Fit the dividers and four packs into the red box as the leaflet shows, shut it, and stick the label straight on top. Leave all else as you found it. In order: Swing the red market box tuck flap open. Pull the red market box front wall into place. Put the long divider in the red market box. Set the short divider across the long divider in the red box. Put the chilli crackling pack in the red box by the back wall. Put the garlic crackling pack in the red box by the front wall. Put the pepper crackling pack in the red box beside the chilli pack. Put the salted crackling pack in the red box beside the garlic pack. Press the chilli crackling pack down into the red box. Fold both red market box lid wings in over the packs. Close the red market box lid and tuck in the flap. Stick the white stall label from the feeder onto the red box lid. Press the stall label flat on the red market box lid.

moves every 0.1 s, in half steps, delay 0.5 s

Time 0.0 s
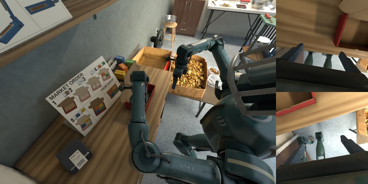C548 R556649401499600500542501591110e617606444 L496650350500600499542501591110e501610277

hold
B500499502
B499496507
B497493514
B496489522
B496485529
B495482536
B494479542
B493476547
B492472553
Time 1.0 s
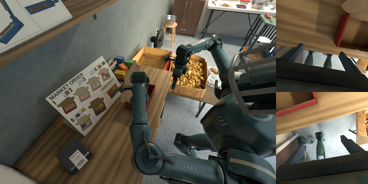C548 R555649400499600500540501592110e615606445 L497650348500600499539501592110e503610276

B491470558
B491468562
B491467566
B491464570
B490463572
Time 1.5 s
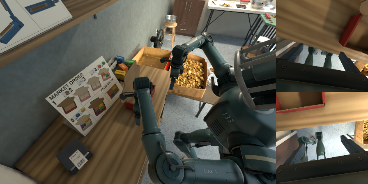C548 R549649400499600500525501597110e603606453 L500650339500600499524501597110e516610269

B490462573
B490462575
B490461576
B490462574
B490462574
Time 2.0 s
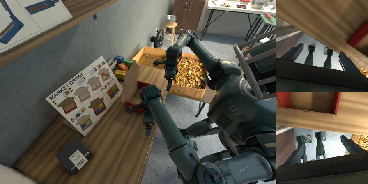C548 R540649397499600499500501600110e580606462 L508650326500600499499501600110e541610262

B490462574
B490463571
B491465568
B491467565
B492469560
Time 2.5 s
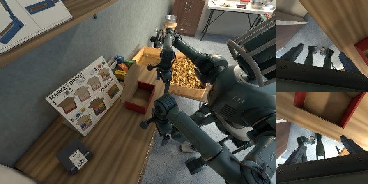C548 R532649392500600499471501596110e552606465 L521650314500600499471501596110e570610262

B492472554
B493475549
B494478544
B494481539
B495484531
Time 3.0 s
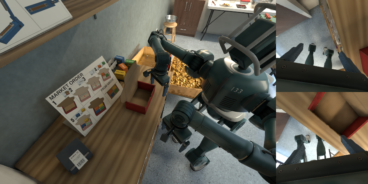C548 R526649384500600499447501585110e525606460 L536650306501600499447501585110e598610270

B496487524
B497491518
B498495511
hold
hold
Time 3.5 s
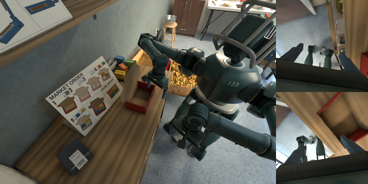C548 R523649379500600499433501574110e508606453 L546650304501600499433501574110e614610279

hold
hold
R506500498499500496500
R512502498497502493500
R520502496495504487500
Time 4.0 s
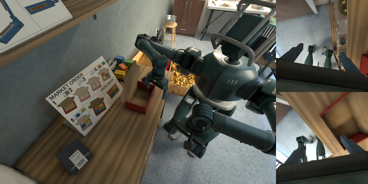C548 R522649377500600499430501571110e503606450 L549650304501600499429501571110e619610283

R528502494495506482500
R535502491493508477500
R542498488491510471500
R551494487491512465500
R554488485491516461500
R558480484490518457500
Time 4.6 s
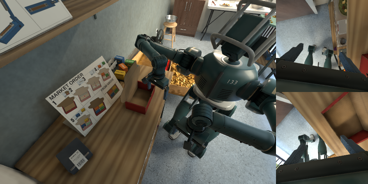C548 R525649377506600497431506572110e503607451 L549650304501600499430501571110e619610283

R561470481489520450500
R560460479492524445500
R555448476492528441500
R548436475494532436500
R537424473497534432500
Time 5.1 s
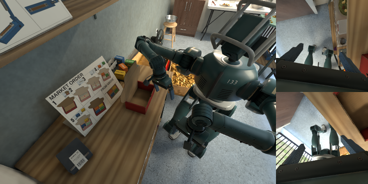C548 R537648373533593487444530577110e503611453 L549650304501600499430501571110e619610283

R523414472498536430500
R507408469501538426500
R486404469506540421500e510528526
R464404469509540417500e512530530
R442408471514542413500e516524535
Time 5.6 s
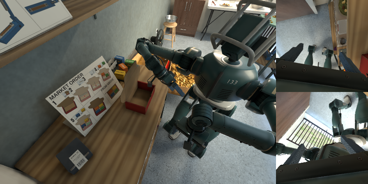C548 R553635367570563467489556582110e503617458 L549650304501600499430501571110e619610283

R419416474517542410500
R399432477518542409500
R383450481521542406500
R375472488524538403500
R370494497526536402500
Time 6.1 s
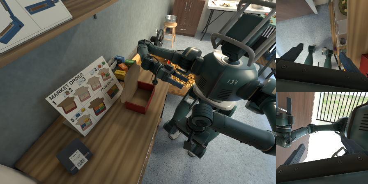C548 R552610359579507439555536576110e506624466 L549650304501600499430501571110e619610283

R375516504525532404500
R382534511524530403500
R396550519526528402500
R409564525526524402500
R424572532524524403500e525488525
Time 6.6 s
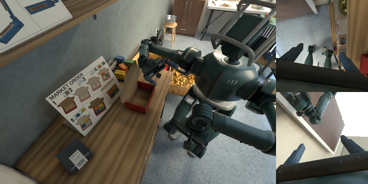C548 R523593354535468412578458547110e512627476 L549650304501600499430501571110e619610283

R437580542525524404500e527482526 Le500496500
R451584556528528406500e532478528
R463586570532532410500e538476530
R471578586532534421500e542468531
R480566598535536435500
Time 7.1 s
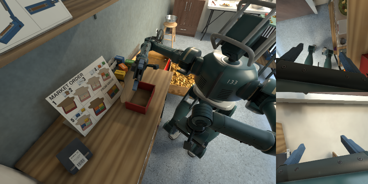C548 R493604358484484403514402514110e518627483 L549650304501600499430501571110e619610283

R487550606534536448500
R495534609535534458500
R501522613536534465500
R508514615536534471500
R516506612535532474500
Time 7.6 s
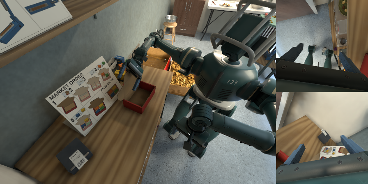C548 R480627375464535413434425497110e528620491 L549651304501600499429501571110e619610283

R520498608532530477500
R525490604531528480500
R531486595529528480500
R536482587527526481500e534474504
R537480578524524484500e531480503
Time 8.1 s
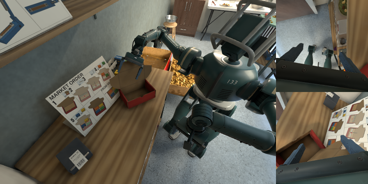C548 R480636405462574444410457505110e540612498 L549650304501600499430501571110e619610283

R538480571522522485500e531480503
R537480563520520486500e526482501
R535478553517518489500e523484499
R533480545515516490500e521484498
R530482538513514490500e518484497
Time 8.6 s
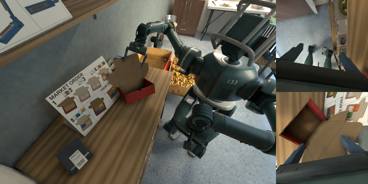C548 R488634432469592477406474520110e552604500 L549650304501600499430501571110e619610283

R525486531512512491500e514488499
R519488522509508495500e510492498
R515490516505506496500e508496499
R510494509503504497500
hold
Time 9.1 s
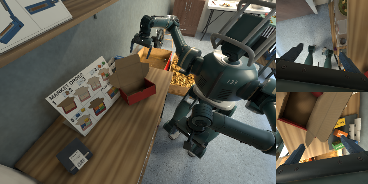C548 R498628448478598498408480534110e559599501 L549650304501600499430501571110e619610283

hold
hold
hold
hold
hold
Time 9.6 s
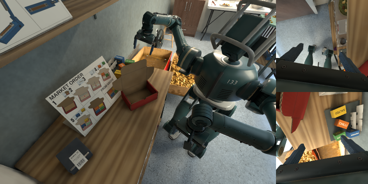C548 R504625454484599507410483539110e562597500 L549650304501600499430501571110e619610283

hold
R507488474500506500460
R516472442497512499460
R526462413497516497460
R531456391496520495460e472422444
R532464378496520495460
R531478370496520495460e456430425
R522506369494522496460e427460428
R515534374492524497500e412482429
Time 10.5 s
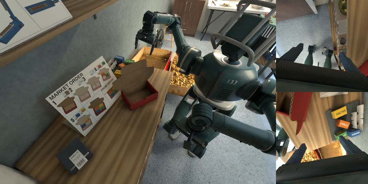C548 R505622448485599507411483543097e560593498 L549650304501600499430501571110e619610283

R509566389492528495500e416496434
R503592409491530493500e429504439
R500614427491530493500e444506449
R497624448493528494500e455508455
R498624467494524496500e461510461
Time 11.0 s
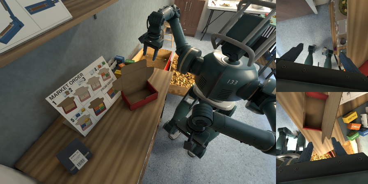C548 R513615415490599507421488560052e547575479 L549650304501600499430501571110e619610283

R499618481494520496500e466514468
R499594492495512498500
R499564498497506499500
R500532500
R500510500
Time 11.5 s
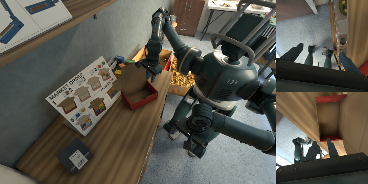C548 R514641392498600503440496580030e529574463 L549650304501600499430501571110e619610283

hold
hold
hold
R499520503500502500492
R497540503
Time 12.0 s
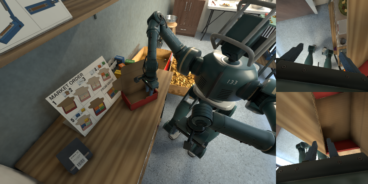C548 R513663389500600500449500586030e523577456 L549650304501600499430501571110e619610283

R499550503500502500500e477520490
R500550500e469530493
R500544500
R500536500
R502522499
hold
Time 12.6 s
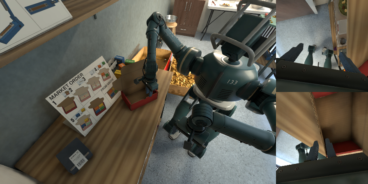C548 R513667389500600500450500587022e521578455 L549650304501600499430501571110e619610283

hold
hold
hold
R500500500500500500497
R498500501500500500497
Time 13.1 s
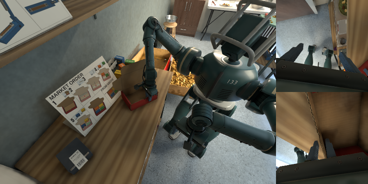C548 R513678389500600500450500587022e516583452 L549650304501600499430501571110e619610283

hold
R500500500500500500497
hold
R500500500500500500497
hold
R500500500500500500497
hold
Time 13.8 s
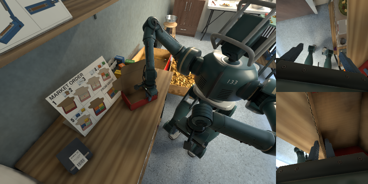C548 R513678389500600500450500587019e516583452 L549650304501600499430501571110e619610283

R500500500500500500497
hold
R500500500500500500497
hold
hold
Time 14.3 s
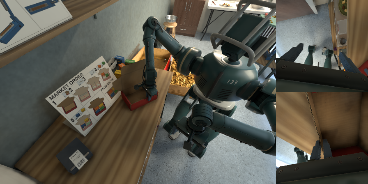C548 R513678389500600500450500587009e516583452 L549650304501600499430501571110e619610283

R504500505500490500506
R507500508500478500500
R509500512500472500500
R510500513500468500500
R511500513500468500500
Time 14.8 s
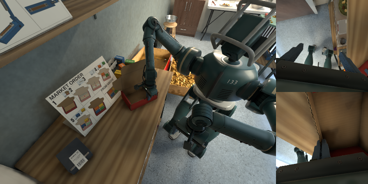C548 R513678389500600500450500587002e516583452 L549650304501600499430501571110e619610283

R511500513500468500500
R509498512500468500500
R509498512500468500500
R511500511500468500500
R511500513500470500500
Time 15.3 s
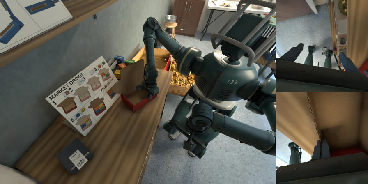C548 R515678392500600500434500575003e516585456 L549650304501600499430501571110e619610283

R509500512500472500500
R507500508500478500500
R504500505500488500500
hold
hold
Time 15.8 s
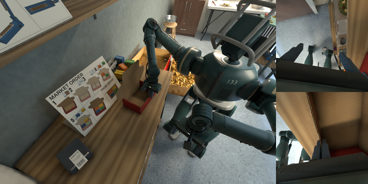C548 R518678395500600499414500551003e516588461 L549650304501600499430501571110e619610283

hold
R500500500500500500517
hold
hold
hold
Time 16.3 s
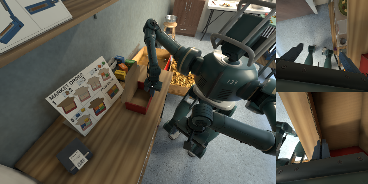C548 R519678397500600500407500536003e517590464 L549650304501600499430501571110e619610283

hold
hold
R500488500
R500466500
R499448498
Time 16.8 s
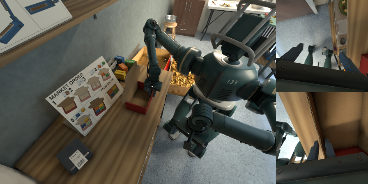C548 R519678397500600500407500536020e517590464 L549650304501600499430501571110e619610283

R500442500
R498436507503500501500
R495418519
R488408541501500502500
R480408566501500504500
R470420583503502503500
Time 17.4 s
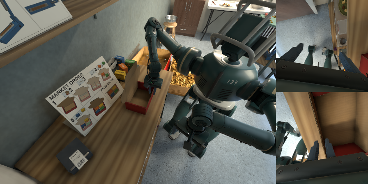C548 R519670397500600499407500536020e519589467 L549650304501600499430501571110e619610283

R460438591503502503500e546540564
R449456595503500503500e560518554
R440468599503500503500e571494543
R429480605504500505500e569488533
R422490603e548498524
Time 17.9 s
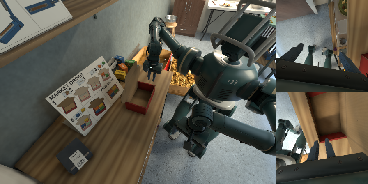C548 R516646408498600500407498536020e527592480 L549650304501600499430501571110e619610283

R417500601504500505500e527508515
R413510596504502505500e513510510
R410516593504502505500
R407522592504500505500
R406528588504500505500
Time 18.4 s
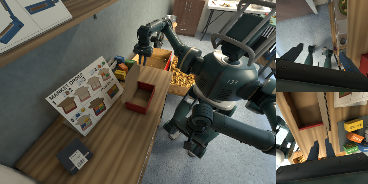C548 R501636435495600501407495536020e543597494 L549650304501600499430501571110e619610283

R404532584504500505500
R401536581505500507500
R402540579
R400542575504500505500
R397544572505500507500
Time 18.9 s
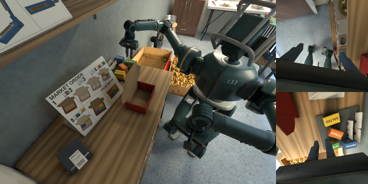C548 R477640460492600502407492536020e545601497 L549650304501600499430501571110e619610283

R409542563507500506500
R436536546506500504500e445566463
R458528531504500505500e456570470
R466522528504502505500e455576457
R466524528e449564445
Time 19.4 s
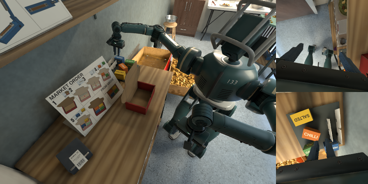C548 R450650481488599503407488536020e532609492 L549650304501600499430501571110e619610283

R466530524e455536440
R469532519
R474530516
R485518510503500503500
R495506504
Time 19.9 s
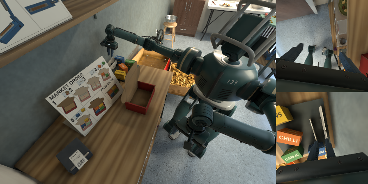C548 R436658491485599505408484536020e516627481 L549650304501600499430501571110e619610283

hold
hold
R500520500
R500540500500502500500
R498550501
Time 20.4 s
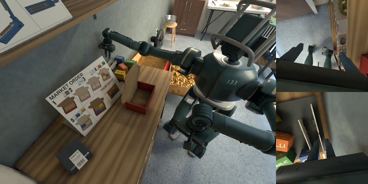C548 R430665495484598506408483535020e508631470 L549650304501600499430501571110e619610283

R500552500
R500546500
R500536500
R499522498
hold
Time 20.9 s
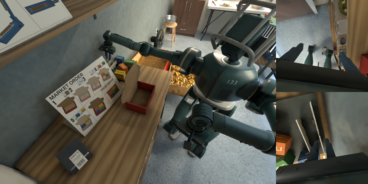C548 R430671495484598506408482536020e510633472 L549650304501600499430501571110e619610283

hold
hold
R500500500500500500496
hold
R500500500500500500496
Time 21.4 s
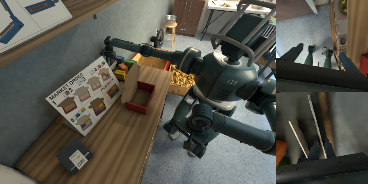C548 R430680495484598506409482537020e512637475 L549650304501600499430501571110e619610283

R500500500500500500496
R500500500502500499496
R500500500500500500497
hold
R501500502500500500497
hold
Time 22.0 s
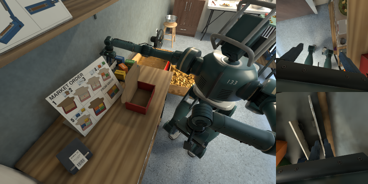C548 R430680495483598506409482537011e512637475 L549650304501600499430501571110e619610283

hold
hold
hold
hold
hold
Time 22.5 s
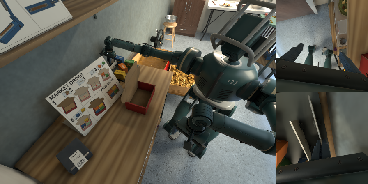C548 R430680495484598506409483536004e512637475 L549650304501600499430501571110e619610283

hold
hold
hold
hold
hold
